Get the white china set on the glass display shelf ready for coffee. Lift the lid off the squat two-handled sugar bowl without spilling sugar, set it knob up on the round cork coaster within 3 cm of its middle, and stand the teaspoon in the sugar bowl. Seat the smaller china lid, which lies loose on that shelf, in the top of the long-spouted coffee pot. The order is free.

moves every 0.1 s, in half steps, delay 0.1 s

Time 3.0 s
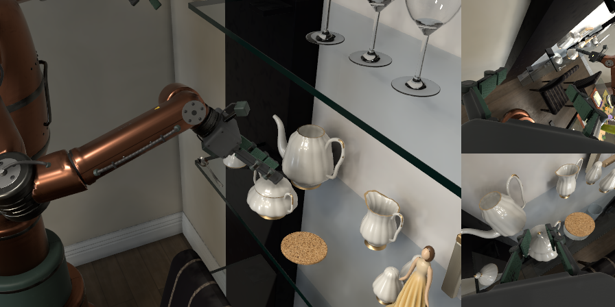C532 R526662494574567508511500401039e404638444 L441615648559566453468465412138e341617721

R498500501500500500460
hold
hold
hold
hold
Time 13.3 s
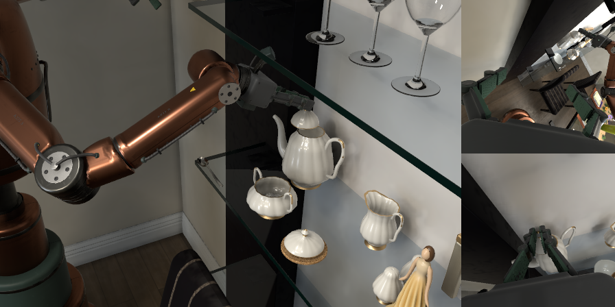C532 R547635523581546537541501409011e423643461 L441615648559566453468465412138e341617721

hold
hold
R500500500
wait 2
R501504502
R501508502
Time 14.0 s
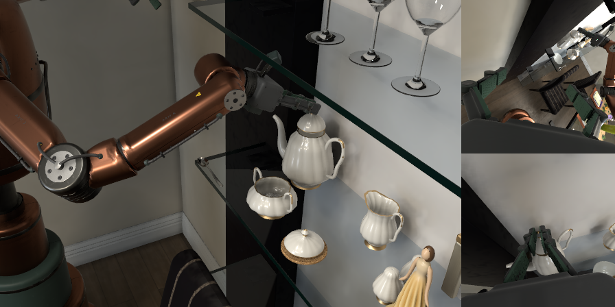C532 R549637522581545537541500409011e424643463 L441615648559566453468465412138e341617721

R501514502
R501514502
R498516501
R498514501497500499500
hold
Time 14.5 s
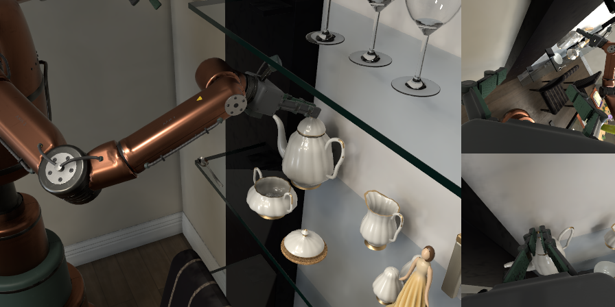C532 R549640522581545537541500409011e424644463 L441615648559566453468465412138e341617721

hold
hold
R500502500500500500525
hold
hold
hold
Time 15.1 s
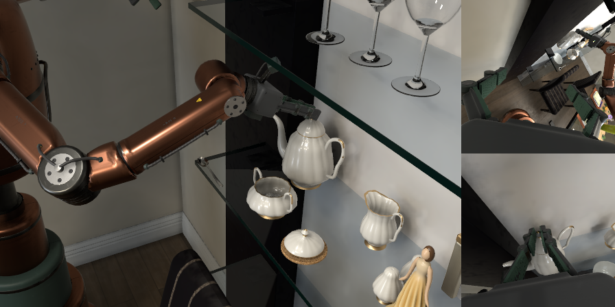C532 R549641522581545536541499409016e424645463 L441615648559566453468465412138e341617721

hold
hold
R495498498500500500496
R471496488
R443496479500498500500e458504461
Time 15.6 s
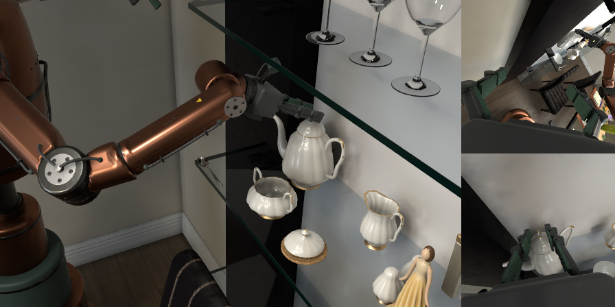C532 R549641522581545536541500409036e424645463 L441615648559566453468465412138e341617721

R422500474496492502500e444508451
R416510480493484504500
R428516489489472504500
R440520499485464506500
R450522504483458507500
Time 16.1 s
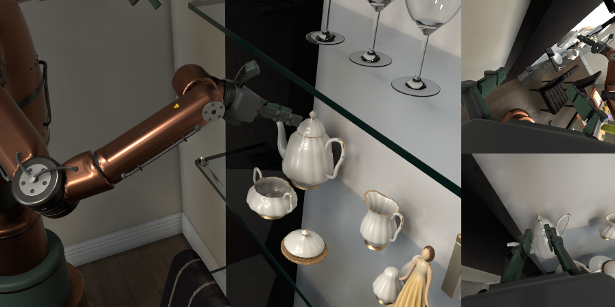C532 R535642518578548541548497412032e414646454 L440615648559566453468465412138e341617721

R454524507483456507500
R456524508483456507500
R459524509483456507500
R462522509481458506500
R463524511481458506500
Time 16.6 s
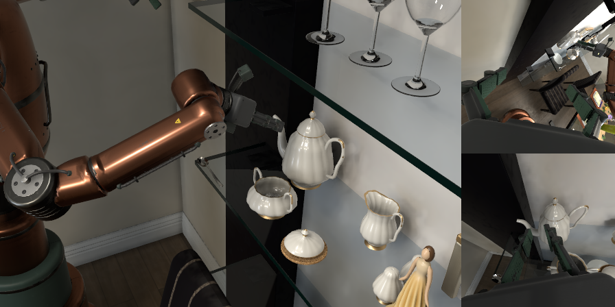C532 R525647519560557556573490432032e412645452 L440615648559566453468465412138e341617721

R462526509481458506500
R461526508483456507500
R461528508483456507500
R461532508483458507500
R461534508481458508500
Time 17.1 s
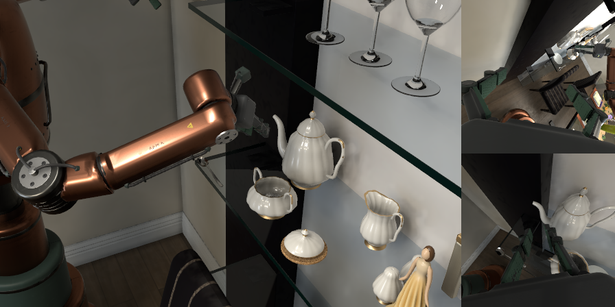C532 R517652521538567563591486460032e416642454 L440615648559566453468465412138e341617721

R459534509481458506500
R457536510481458506500
R456538508481458506500
R456542508481458508500
R456542508481458508500e524498523
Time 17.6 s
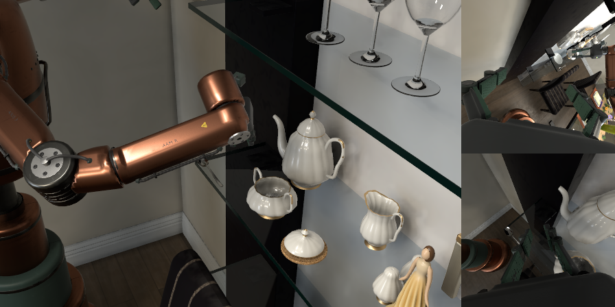C532 R508660523515577561599487492032e421639457 L441615648559566453468465412138e341617721

R456544508481458508500
R456546508481458506500
R458542507482456505500
R458540507483456507500
R462538505481458508500
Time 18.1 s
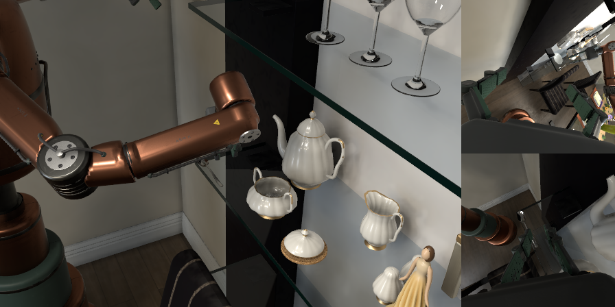C532 R499670524493585552597492525032e425638461 L441615648559566453468465412138e341617721

R464536506483460507500
R475524504487472505500e515490515
Re508490507
R496502500
hold
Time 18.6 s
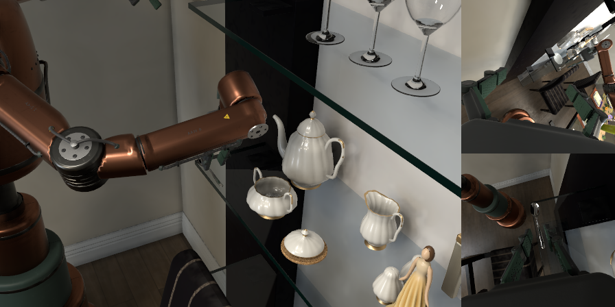C532 R493676525478590539587500548032e430636465 L441615648559566453468465412138e341617721

hold
hold
R498522505499504498487
R499542510501508497500
R499552510
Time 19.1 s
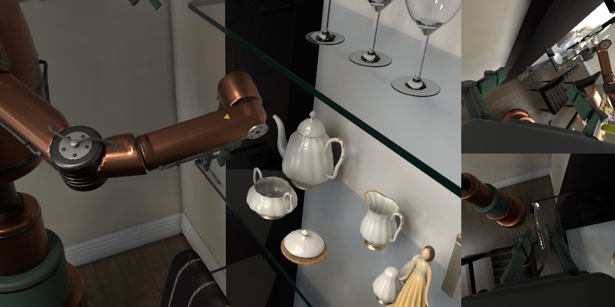C532 R493678526479590538588500548031e429636465 L441615648559566453468465412138e340617721

R499542507
R499526503500502500500
hold
hold
R498500501500500500490
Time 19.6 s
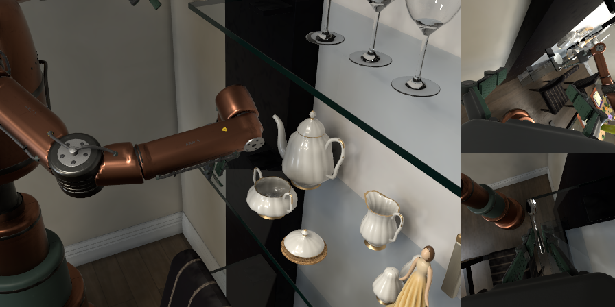C532 R493685527480590539589500545019e428640465 L441615648559566453468465412138e341617721

R498500501500500500481
hold
hold
hold
hold
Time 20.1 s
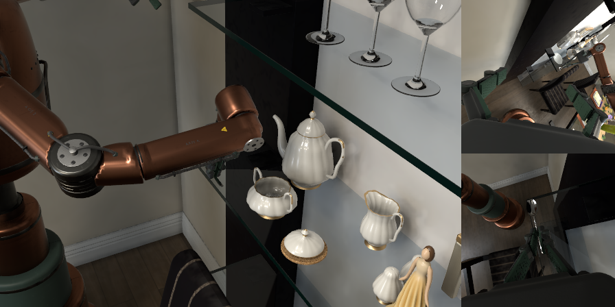C532 R492686527480590539589500545007e428640465 L441615648559566453468465412138e341617721

hold
hold
hold
hold
R495484498498498496500
R492468498493498492500
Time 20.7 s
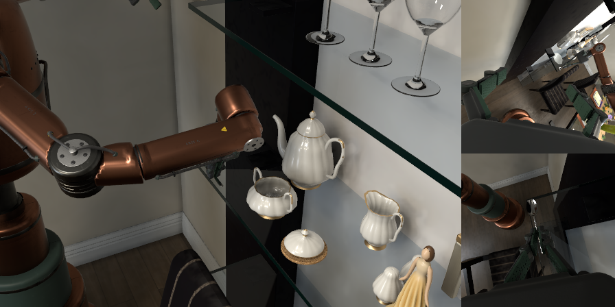C532 R492685527480590539589500545006e428640465 L441615648559566453468465412138e340617721

R485456497488494482500
R477454495481490474500
R470456496477486467500
R466456496476486465500
R464460497474486464500
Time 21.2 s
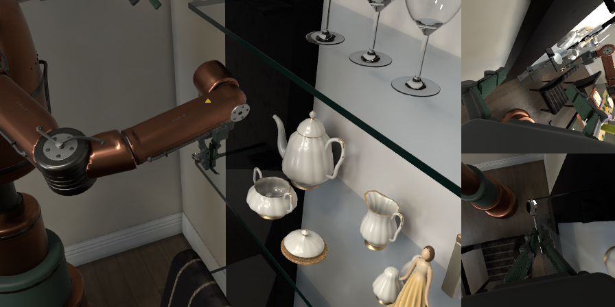C532 R488677526495596527585490551006e425634459 L441615648559566453468465412138e341617721

R462460498474486464500
R461462499474486464500e477454469
R461462499476486465500e476456472
R462464500476486465500
R464464501474486464500
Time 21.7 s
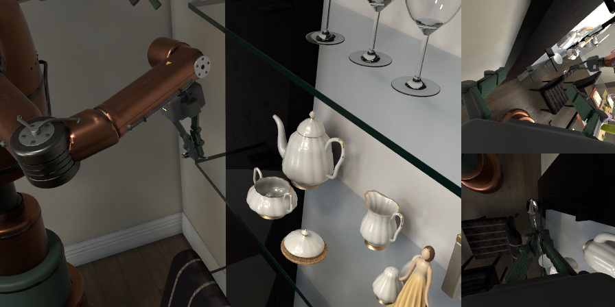C532 R480669526520598509575479563006e419623451 L441615648559566453468465412138e341617721

R466466500474486464500
R469464501474486464500
R470462496474486464500
R478456489474486464500
R497444474474486464500
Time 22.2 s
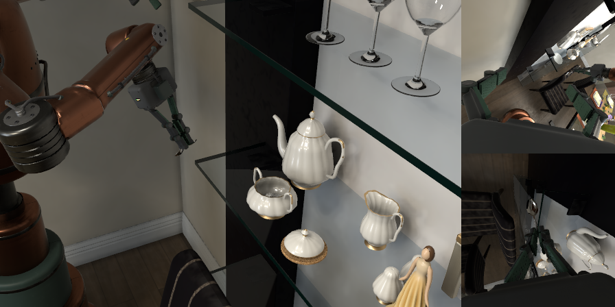C532 R474661525546589494561474575006e416613448 L441615648559566453468465412138e341617721

R521432459475486466500
R545426448474486464500e455410481
R562428446475486466500e450404484
R580444443480488472500e454416491
R596460441487492480500e470468491
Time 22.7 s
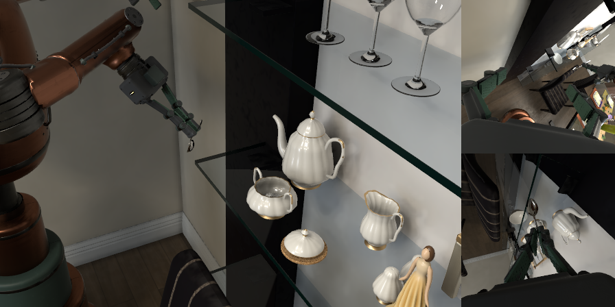C532 R481647516568571484546475585006e409596444 L440615648559566453468465412138e341617721

R608480439493496488500e485508490 L500500500
R616492437495498491500e497528490
R619500435e510538497
R618502436497498495500
R617504439497498495500
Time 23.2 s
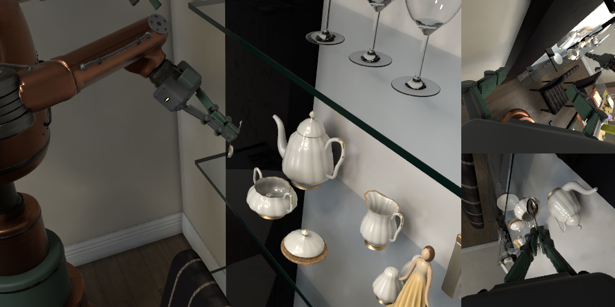C532 R505643503574565483542476588006e406595443 L441615648559566453468465412138e340617721

R612506439497498495500
R595516444497498495500
R573526449
R541524466
R516512484500500496500
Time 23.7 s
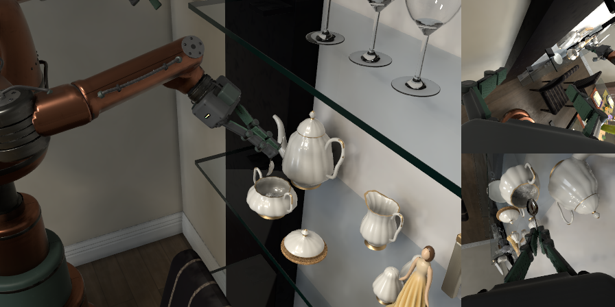C532 R525646490576563483540477589006e410604444 L441615648559566453468465412138e341617721

hold
hold
hold
hold
R500524500
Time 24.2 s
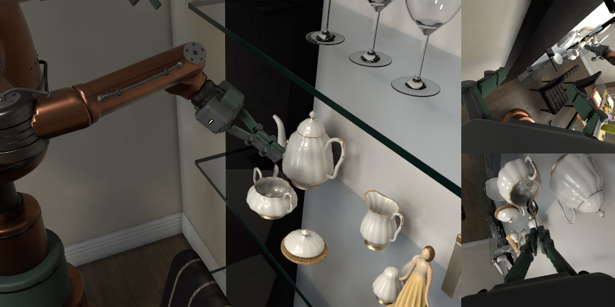C532 R526647489577562483539476589006e410605444 L441615648559566453468465412138e341617721

R501546497
R502566495e504540498
R503570494
R504562491
R505550488
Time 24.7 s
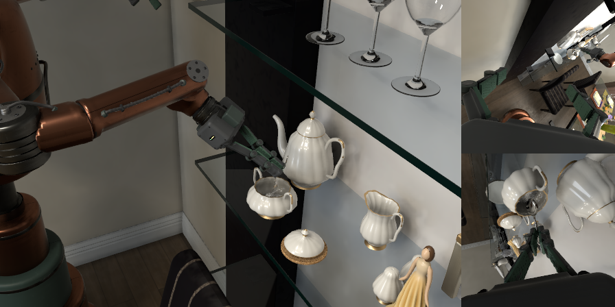C532 R527658488576562483539476589006e410611444 L441615648559566453468465412138e341617721

R505540488
R504532491
hold
R501508497
hold
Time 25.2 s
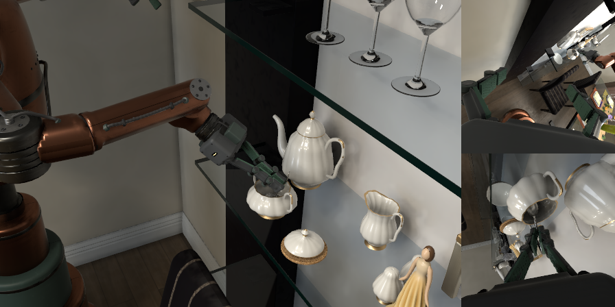C532 R528666486577562483539476589006e410615443 L441615648559566453468465412138e341617721

hold
hold
hold
hold
hold
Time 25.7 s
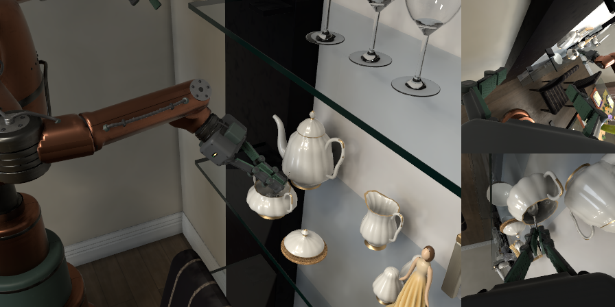C532 R528666486577562483539476589006e410615443 L441615648559566453468465412138e341617721

hold
hold
hold
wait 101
R498500501501500502522
hold
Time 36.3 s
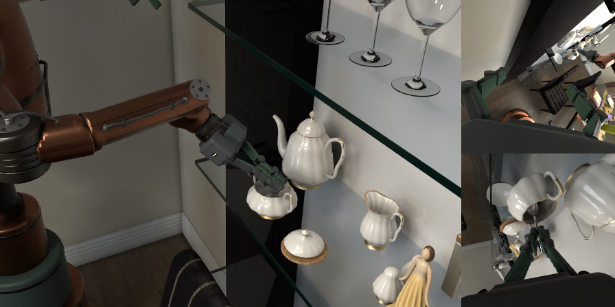C532 R528666486577562483539476589006e410615443 L441615648559566453468465412138e341617721

hold
hold
hold
hold
R491492500499500498504
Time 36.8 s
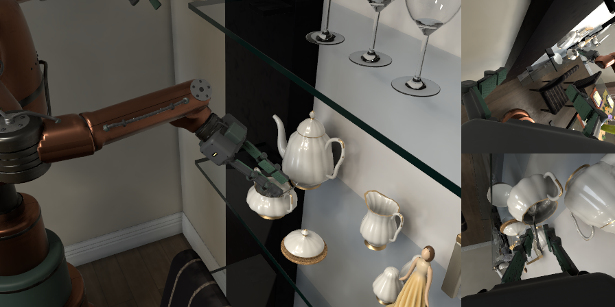C532 R528666486576563483540476589028e410615443 L441615648559566453468465412138e341617721

R471476505
R449464507
R441464505
R445470503e471432488
R450476500e473416496
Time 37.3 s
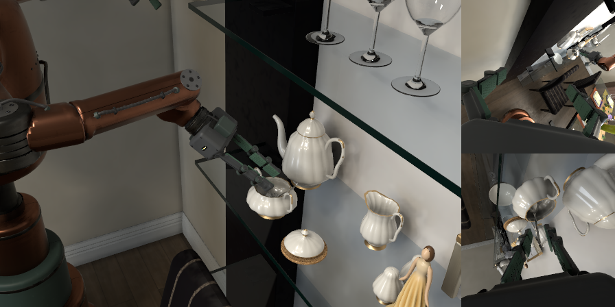C532 R521661487577562483539476589032e406607441 L441615648559566453468465412138e341617721

R452480499e476418502
R446482502e467458490
R435482501e452532469
R424480494e439576458
R420476487e436578462
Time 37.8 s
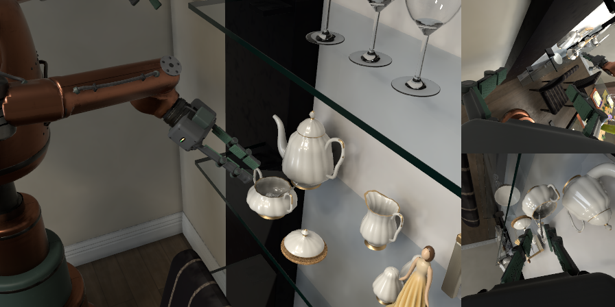C532 R510657488577562483539476589032e399597439 L441615648559566453468465412138e341617721

R421476484e434566467
R434482488498502501500e449548478
R460488494 L499500503
R483494498
hold
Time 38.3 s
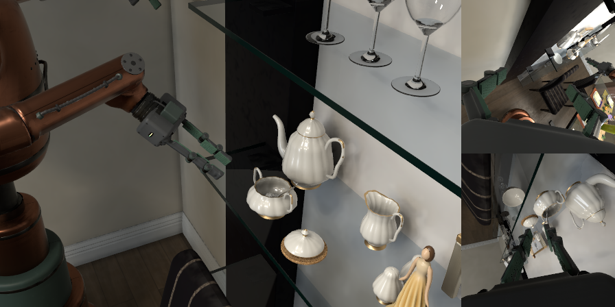C532 R495652485576562483539476589032e386610432 L440615648559566453468465412138e341617721

hold
hold
hold
hold
hold
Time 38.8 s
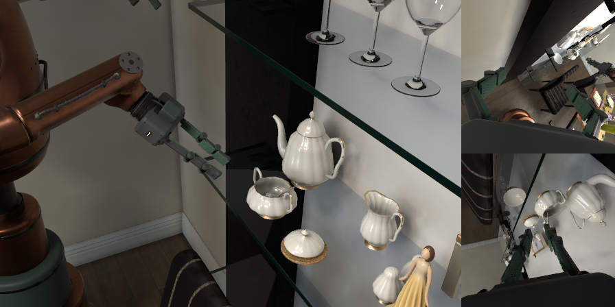C532 R495652485576562482540477589032e386611432 L440615648559566453468465412138e340617721

R499500503
R499500503
hold
hold
hold
hold
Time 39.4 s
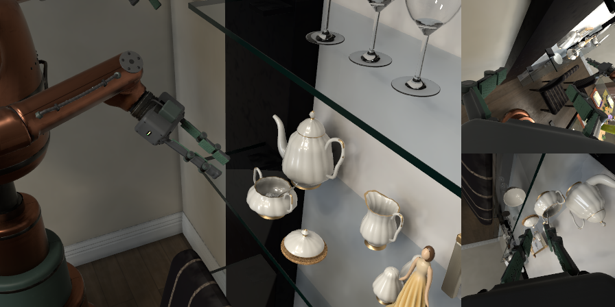C532 R495652486576562482540477589032e386610432 L440615648559566453468465412138e340617721

hold
hold
hold
hold
hold
hold
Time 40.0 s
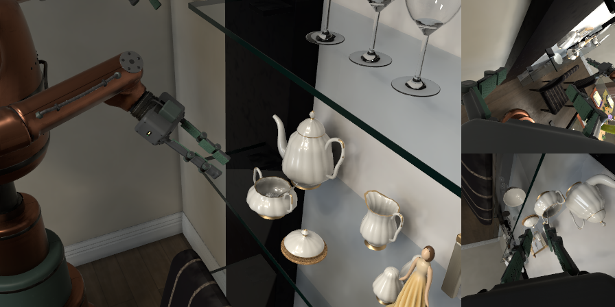C532 R495652486576562482540477589032e386610432 L440615648559566453468465412138e340617721

hold
hold
hold
hold
